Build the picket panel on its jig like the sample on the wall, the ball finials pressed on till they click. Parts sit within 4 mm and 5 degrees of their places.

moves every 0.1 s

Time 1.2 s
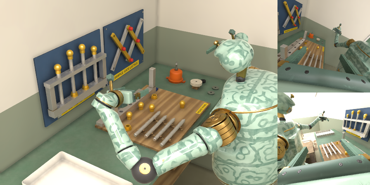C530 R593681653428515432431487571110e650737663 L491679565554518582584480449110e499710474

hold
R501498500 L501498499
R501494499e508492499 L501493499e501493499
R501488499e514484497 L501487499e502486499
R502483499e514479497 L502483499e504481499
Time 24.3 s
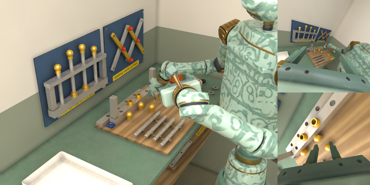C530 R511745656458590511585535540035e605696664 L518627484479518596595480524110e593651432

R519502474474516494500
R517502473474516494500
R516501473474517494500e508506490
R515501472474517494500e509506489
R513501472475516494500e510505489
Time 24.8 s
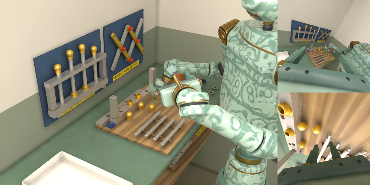C530 R520746642467592477594532494035e610699659 L518627484479518596595480524110e593651432

R511501471474516494500e510505488
R509500471474516494500e509506487
R505501471475516494500e507507485
R500502473477515495500e504508484
R496504476481512496500e500508484
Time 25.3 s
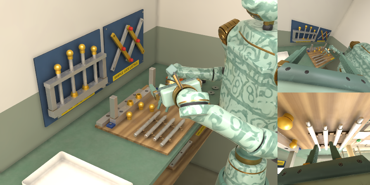C530 R524746626465577446589508455035e615703651 L518627484479518596595480524110e593651432

R494506482486508497500e497508485
R495506489492505498500
R498505495
R499503498
R500502499500500500500
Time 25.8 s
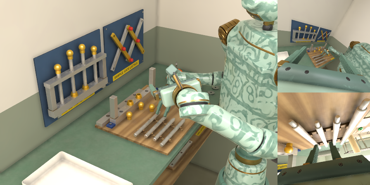C530 R522749620463570439585499447035e614705646 L518627484479518596595480524110e593651432

hold
hold
hold
R498506497
R496512493
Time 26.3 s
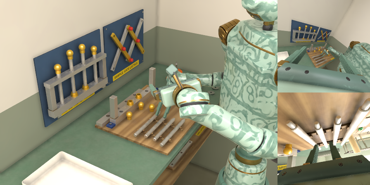C530 R521751619463570439585499447035e613706645 L518627484479518596595480524110e593651432

R494516491
R494518491
R496517494
R498514495
R499509497
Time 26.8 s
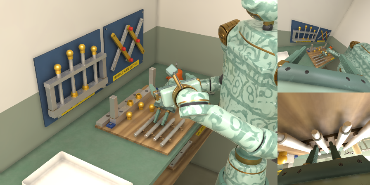C530 R519760615463570439585499447035e610708640 L518627484479518596595480524110e593651432

R499504499
hold
R500500500
R500500500500500500465
hold
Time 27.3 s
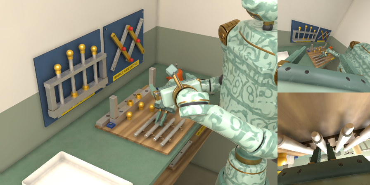C530 R519761615463570439585499447018e609708640 L518627484479518596595480524110e593651432

hold
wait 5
R499490501502499501500e501500500
R498480502504497502500
R496474503507493503500
R492472504511489505500
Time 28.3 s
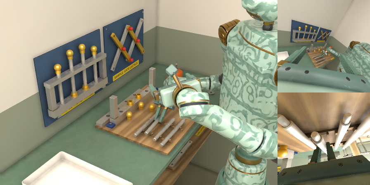C530 R518754616464573442587504452018e609707643 L518627484479518596595480524110e593651432

R488473506516486507500
R485476508519483508500e481494516
R483477508520481509500e477494515
R482478509521481509500e475493516
R481479510521481509500e475492516
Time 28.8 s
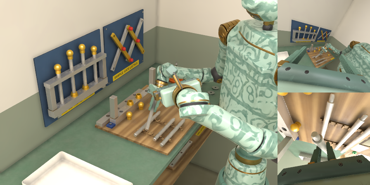C530 R509741620468586460595530488018e598704652 L518627484479518596595480524110e593651432

R480479510520481509500e474491514
R479479510520481509500e475490512
R479480510521482509500e476490510
R478481511521482509500e477490509
R477481511520482509500e478490508
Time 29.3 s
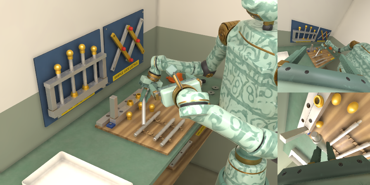C530 R497730625462591484583541537018e584698659 L518627484479518596595480524110e593651432

R476481511520481509500e479489507
R476482510521481509500e482489506
R475482511521482510500e483489505
R474483511520482510500e485489506
R474485510520481509500e486489507
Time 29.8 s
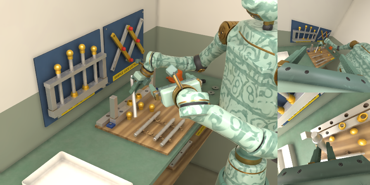C530 R483720631448585503555531577018e574692662 L518627484479518596595480524110e593651432

R473487510521481509500e488489507
R473491510520482509500
R476496509518484508500
R482501507514487507500
R488505505509491505500
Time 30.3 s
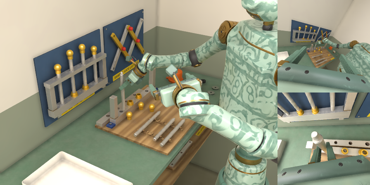C530 R470717636433573513524505597018e568687665 L518627484479518596595480524110e593651432

R494505503504496502500
R498504501501499501500
hold
R501501499500500500500
hold
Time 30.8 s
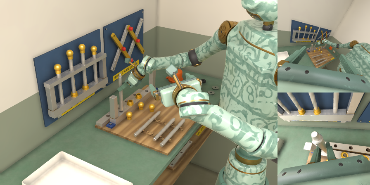C530 R468719636431571513520502598018e568686666 L518627484479518596595480524110e593651432

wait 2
R500500500
R500502500
R500504500
R501504500
R501504500
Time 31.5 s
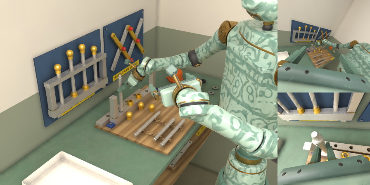C530 R468721636431571513520502598018e568687665 L518627484479518596595480524110e593651432

R500504500
R500504500
R501503500
R501502500
hold
